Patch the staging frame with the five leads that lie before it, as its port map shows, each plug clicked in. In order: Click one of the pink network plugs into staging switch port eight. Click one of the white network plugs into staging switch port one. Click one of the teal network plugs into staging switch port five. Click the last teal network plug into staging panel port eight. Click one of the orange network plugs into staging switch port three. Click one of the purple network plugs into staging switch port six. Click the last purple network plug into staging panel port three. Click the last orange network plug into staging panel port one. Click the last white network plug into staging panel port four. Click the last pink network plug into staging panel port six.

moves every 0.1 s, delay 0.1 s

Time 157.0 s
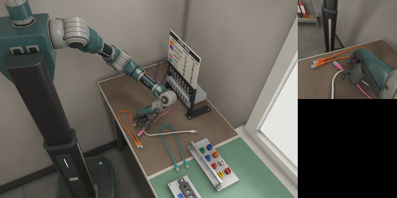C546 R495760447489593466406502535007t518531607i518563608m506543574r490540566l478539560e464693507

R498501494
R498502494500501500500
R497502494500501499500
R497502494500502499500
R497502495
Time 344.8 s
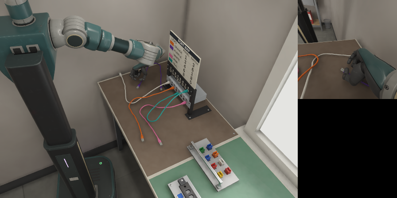C546 R486756534492589455401500517006t517532606i518562608m506543574r490540566l478539560e498670489

R499512512500508499500
R499507507500505499500
R500503503
R499501502500501500500
hold
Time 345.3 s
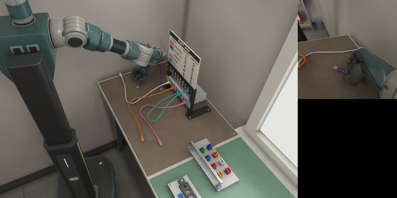C546 R486762540487589456404500527006t517532606i518562608m506543574r490540566l478539560e492676495

hold
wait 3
R500499498
hold
hold
hold
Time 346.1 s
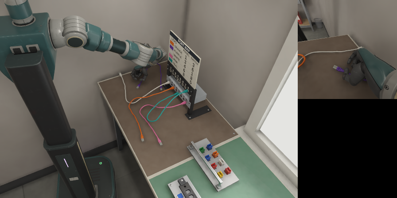C546 R486762540487589456404500528006t517532606i518562608m506543574r490540566l478539560e491676496

R499499498
R500500496
R501501494500501500500
R501501494
R501501494
R501502494500501499500
R502502494
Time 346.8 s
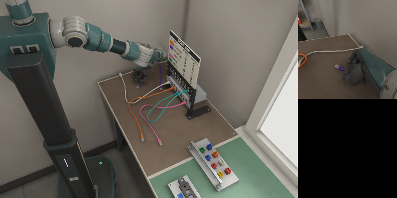C546 R487763538487589456404500529006t517532606i518562608m506543574r490540566l478539560e492676494

R501502495500501500500
R501502495
R500503496
R500504496
R499504497
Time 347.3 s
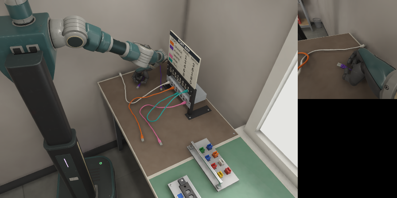C546 R488764536486589456405500530006t517532606i518562608m506543574r490540566l478539560e492677494

R499504497500501500500
R499504498
R499504498
R499504498
R499504498
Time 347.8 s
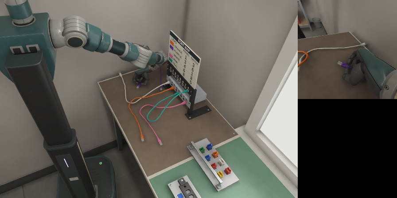C546 R488767536485588456405500531006t517532606i518562608m506543574r490540566l478539560e490679495

R498504498
R499498498
R499498498
hold
hold
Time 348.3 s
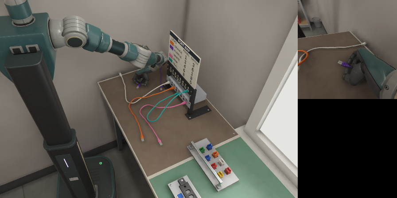C546 R488768536486588456405500531006t518532606i518562608m506543574r490540566l478539560e489679496

hold
hold
Rt500503500i501496500
R499499499t500505500i501495500
Ri501495500
Ri500495500
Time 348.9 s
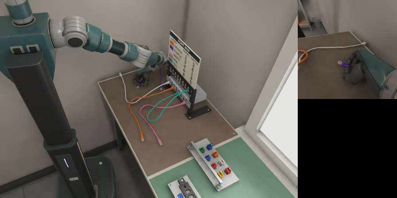C546 R488768536486588456405500531000t518535606i519558608m506543574r490540566l478539560e489679496

R499499498t500501498i500496497
R499500497t501510493i502489492m500500497r500500498l501500498
Rt503516489i504484488r500500497
Rt501511494i502489494m500500497r500500497l501500497
R498500498t501507496i502493496m500500497r500500497
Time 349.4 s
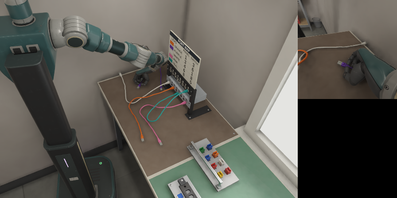C546 R488768536486588456405500531000t518536605i519556607m507543571r490540563l479539557e489679496

Rm500500497r500500497l501500497
R498500498t500506497m500500497r500500497
Rt501509496i500491495m500500497r500500497l500500498
R499501498t501508496i500492495m500500497r500501497l500500498
Rt501510495i501490494m500500497l500501498
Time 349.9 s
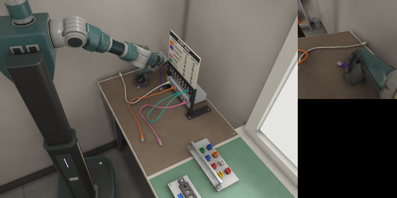C546 R488768536486588456405500531000t518536605i519556607m507543567r490540559l479539554e489679496

R499501498t501512493i502489493m500500497l500501498
R499500498t502514492i503487492m500501498r499501499
Rt502516490i503485490l500501499
Rt502518489i503483489m500501499r500501499
Rr500501499l500501499
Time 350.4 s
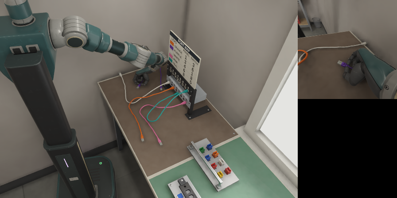C546 R488768536485588456405500531000t518536605i519555607m507544563r490542557l478541551e489679496

Rt502520488i504482488r500501499
hold
hold
R498498498
R496494497
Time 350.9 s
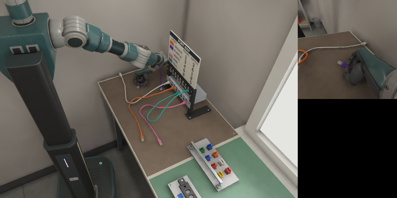C546 R488768536485588456405500531000t518536606i519555607m507545563r490543556l478542551e489679496

R492489494
R488484490500499499500t501516490i503485490r500501499
R486477484499497499500t501511494i502489494m500501499l500501499
R486472478497494498500t500509495i501491495
R491470472494490497500t500510495i501490495
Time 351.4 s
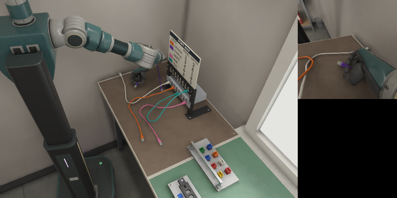C546 R483759530490588453403503526000t518536606i519555608m507546562r490543555l478542550e499670485

R495471468492487495500t501512493i502488493l500500501
R499472466491485494500t502514492i503486491m500500501
R500473466491485494500t502516490i503485489r500500501
R501473466492485494500t503518489i503483488
R501473467492486493500t503520487i504481486
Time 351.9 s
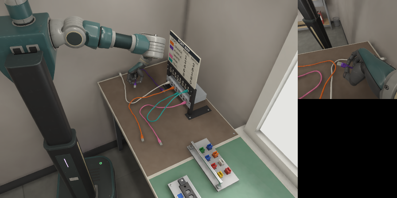C546 R483746515510581442401514502000t518536606i519555608m507546563r490543556l478542551e506657482

R500473467493486492500
R500473467493486492500
R502471469494485492500
R504468472494485493500
R507463478493486496500
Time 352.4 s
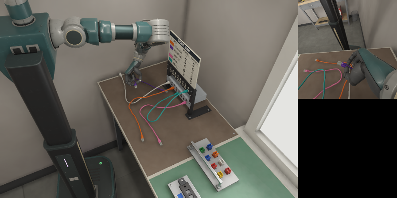C546 R485731498538571440407527473000t518536606i519555608m507546563r490543556l478542551e511639483

R510459485491486498500
R513456492490486500500
R514455497490486501500
R515454500490487502500
R516454500489487501500
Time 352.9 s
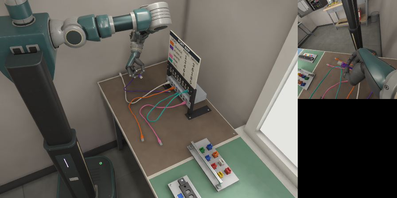C546 R492709494554560442418522447000t518536606i519555608m507546563r490543556l478542551e511622486

R516454500489486501500
R516454500489486500500e493472507
R516454499489486499500e487460514
R516454499489486498500e478450522
R516453500490486498500e469444525
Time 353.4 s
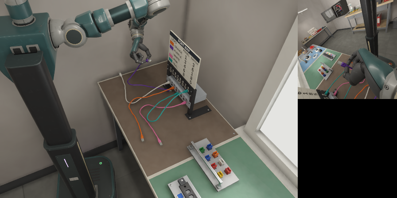C546 R501684494568549446434509425000t518536606i519555608m507546563r490543556l478542551e507606489

R516453500490486497500e462443526
R517453499490485496500t501516490i503485489r499500499e458448523
R517454499490485496500t501512493i503489493m500500499l500500499e464458512
R516455499491484496500t501509495i502491495e473467500
R516456500491484496500t501510494i502490494l501500500
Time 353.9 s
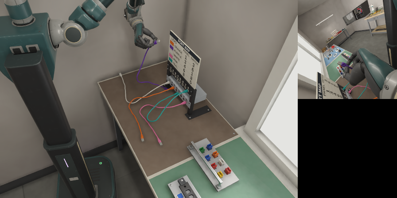C546 R510660496583536458457496410000t518536606i519555608m507546562r489543555l477542550e488579500

R513462504490484497500t501512493i503488492e487482493
R509471510490483498500t501510495i502490494e492490496
R504484519491483499500t501512493i502488492m500500501
R499495525491483501500t502514492i501487491
R496504530491484502500t502517490i497486490
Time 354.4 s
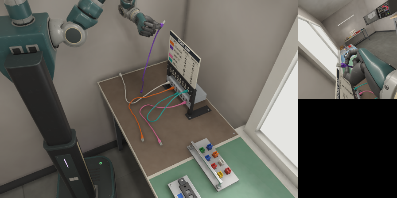C546 R516645503594528480485482403000t517536606i523554608m507546562r489543555l478542551e481569498

R494508532491484503500t502512494i499489493
R493511532491484503500t502509495i501491494m500500499
R493512531491484503500
R494515528492485503500
R495520524494485504500m500500501
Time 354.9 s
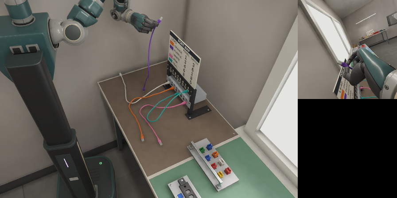C546 R513651521595532502513465407000t517536606i519555608m507546562r489543555l478542551e478574509

R497532512499487506500t502510494
R498541500503490509500
R500545489505493512500t502513493i503489493r500500501
R501545483507494513500t502515492i503487492
R501545480507495513500t502517490i503485490e519519494
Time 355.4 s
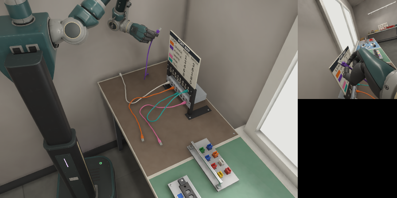C546 R512670524587545519535470411000t518536606i519555608m507546563r490543556l478542551e481584515

R501545480507495513500t503519488i504483488
R501545482506494513500t503520487i504482486
R501545481506494514500
R502545481505494514500
R502544480505493514500t502521487i504480486
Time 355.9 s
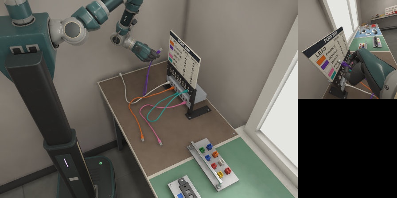C546 R513695516572562533549490413000t518536606i519555608m507546563r490543556l478542551e492595511

R505543479503493514500e514518490
R508542477499493514500
R512539475495492513500
R515537473493492512500
R519534472490493511500
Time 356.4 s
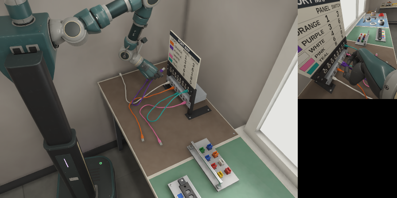C546 R517718505550577540560502420000t518537606i519555608m507546563r490543556l478542551e500605506

R520533471488494510500e506515496
R521532471487494509500e510517488
R521532471487494509500e512520483
R520532474488494508500e513521480
R520530478490495507500e512522478
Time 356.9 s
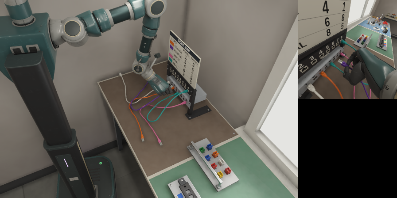C546 R528736490532591526568497427000t518537606i519555608m507546563r490543556l478542551e505614500

R520525489493497505500e511521476
R519519499e508518481
R514512504e505512488
R508507503499500500500t502517490i504483489m500500499r500500499e503509492
R504504503t501514492i503486491e502506495
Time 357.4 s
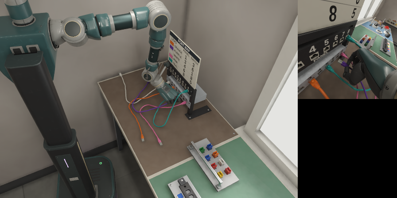C546 R537747487526595519571495430000t518537606i519555608m507546563r490543556l478542551e510623491

R503503502t501512494i503488493e501505497
Rt501514492i503487492
Rt501516490i503485490
Rt502518489i504483488m500500501
Rt502520488i504481487
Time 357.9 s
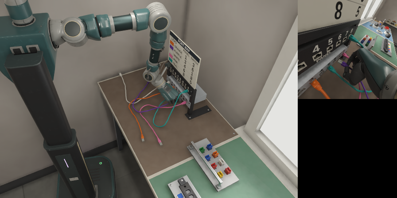C546 R538748488526595519571494430000t518536606i519555608m507546562r490543555l478542551e510625489

Rt502522486i504480485
hold
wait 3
R499500500
hold
R499500500
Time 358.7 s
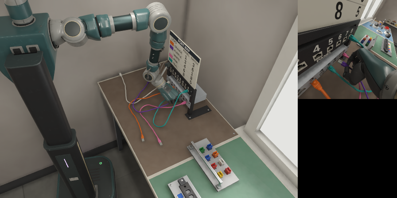C546 R538748488526595519571494430000t518537607i519555608m507546563r490543555l478542551e510625489

Rt502518489i504483488m500500499
Rt501513493i503487492m500500498r500501499l500500499
Rt500511494i502489494m500500499
hold
R499500500499499501500t501511494r500500501l501500501
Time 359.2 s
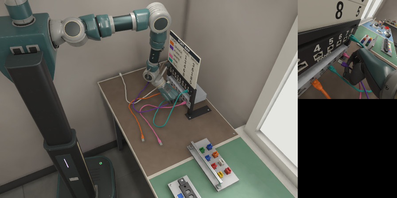C546 R538748488526595519571494430000t518536607i520555609m507546561r490544555l478542550e510625489

R499500500496498502500
R500501501494497503500
R500501501492496503500i500489493m500499501
R500501501491496503500
R500501501491497503500
